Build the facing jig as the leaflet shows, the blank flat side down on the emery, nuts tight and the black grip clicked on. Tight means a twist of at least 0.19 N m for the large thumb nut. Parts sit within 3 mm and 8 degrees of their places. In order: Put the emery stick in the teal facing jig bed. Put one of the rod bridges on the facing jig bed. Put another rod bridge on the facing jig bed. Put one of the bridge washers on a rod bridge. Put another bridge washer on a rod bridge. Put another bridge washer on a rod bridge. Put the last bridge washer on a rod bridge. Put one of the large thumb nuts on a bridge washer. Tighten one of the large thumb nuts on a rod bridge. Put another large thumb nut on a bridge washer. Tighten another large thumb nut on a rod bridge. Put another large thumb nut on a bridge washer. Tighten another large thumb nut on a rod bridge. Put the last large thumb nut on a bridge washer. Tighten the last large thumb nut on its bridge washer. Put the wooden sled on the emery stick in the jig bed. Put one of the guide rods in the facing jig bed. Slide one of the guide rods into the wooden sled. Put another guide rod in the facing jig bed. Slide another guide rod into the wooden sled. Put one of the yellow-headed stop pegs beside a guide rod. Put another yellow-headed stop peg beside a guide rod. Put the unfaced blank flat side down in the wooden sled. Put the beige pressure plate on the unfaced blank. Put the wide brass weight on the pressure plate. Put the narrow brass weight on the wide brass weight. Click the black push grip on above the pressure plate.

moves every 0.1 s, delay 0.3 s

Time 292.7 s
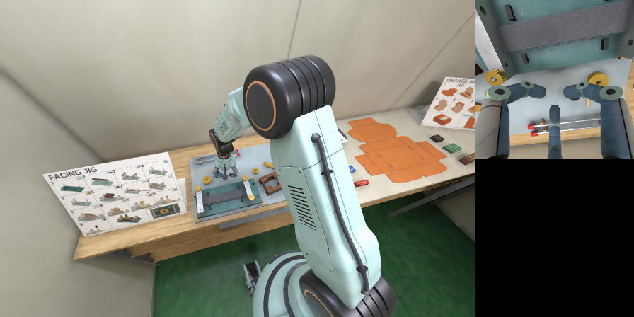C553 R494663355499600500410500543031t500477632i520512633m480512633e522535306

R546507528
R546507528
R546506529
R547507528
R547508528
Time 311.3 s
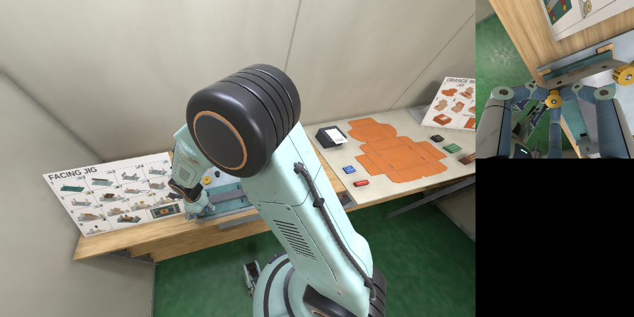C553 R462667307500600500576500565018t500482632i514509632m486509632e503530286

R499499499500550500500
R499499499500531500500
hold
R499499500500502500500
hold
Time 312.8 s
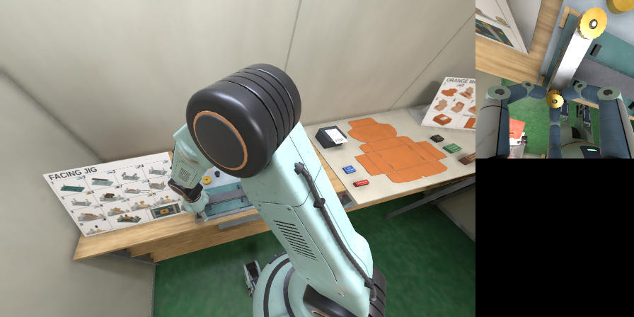C553 R462666307500600500592500539027t500477632i518511633m482511633e503530286

R500500500500447500500
R500500500501447500500
R500500500501448500500
R500500500500448500500
R500500500500448500500
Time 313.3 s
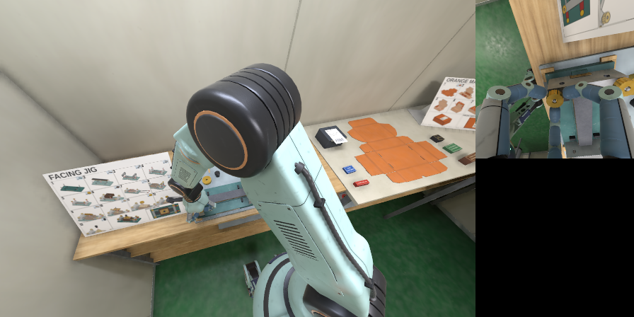C553 R462666307500600500527500596029t500478632i519511633m481511633e503530286

R500500500500447500500
R500500500500447500500
R500500500500447500500
R500500500501447499500
R500500500501447499500
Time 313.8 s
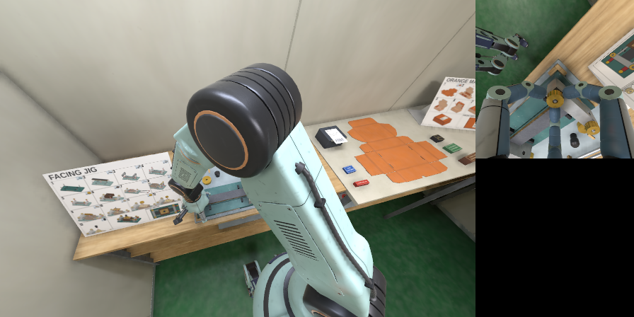C553 R462666307500600500435500576029t500478632i519511633m481511633e503530286

R500500500500447500500
R500500500500447500500
R500500500500448500500
R500500500500447500500
R500500500500447500500
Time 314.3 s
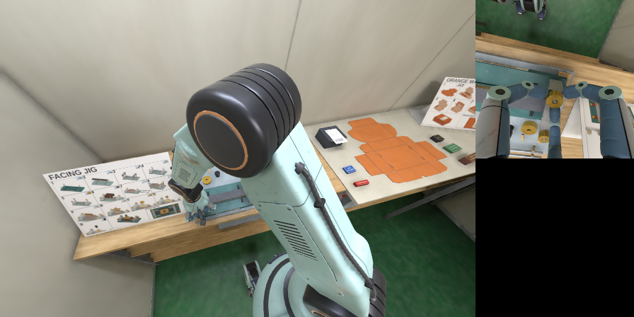C553 R462666307500600500403500477029t500478632i519511633m481511633e503530286

R500500500501447500500
R500500500501447500500
R500500500501447500500
R500500500500448500500
R500500500500448500500
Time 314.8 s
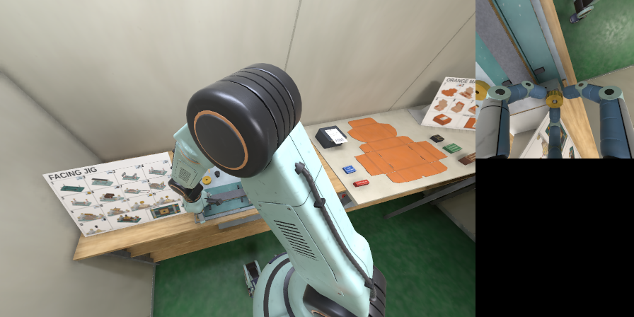C553 R462666307500600500467500406029t500478632i519511633m481511633e503530286

R500500500501447500500
R500500500501448500500
R500500500500451500500
R500500500500469500500
hold
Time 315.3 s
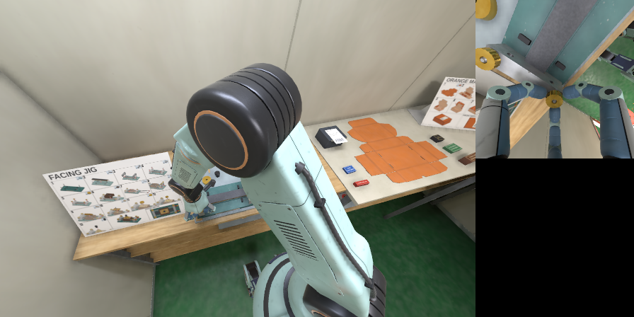C553 R462666307500600500561500420029t500478632i519511633m481511633e503530286

hold
R500500500500500500500
hold
Rt500505500i496497500m504497500
R500500500500501500500
R500500500500502500500t500505500i496497500m504497500
R500500500500503500500t500499500i499500500m505497500
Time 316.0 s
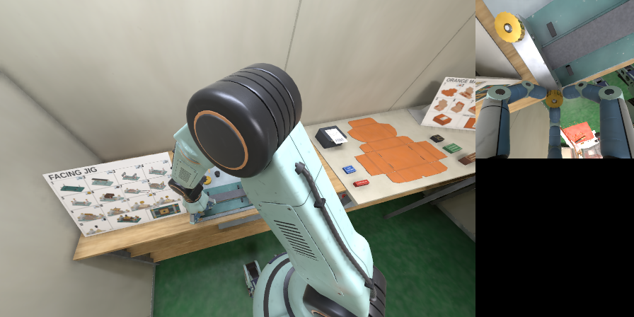C553 R462666307500600500574500433027t500479632i519511633m481511633e503530286

R500500500500508500500t500500499i498499499m502499499
R500500500500525500500t500503498i493497496m506497496
R500500500500543500500t500506497i491495494m507496494
R500500501500552500500m507495494
R499500501499554500500t500506496i492495494m508494494
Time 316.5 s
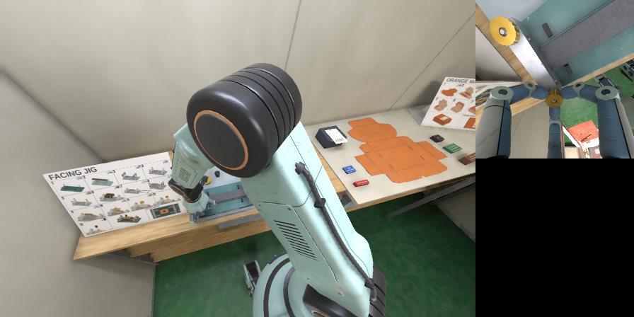C553 R462666307500600500553500415020t500481632i515509633m485509633e503530286

R500500501499553500500i491495494m509493493
R500499501500553500500t500506496i490494493m509492493
R500499500500554500500t500506497
R500499501500555500500m508492493
R500499501499553500500i491494494
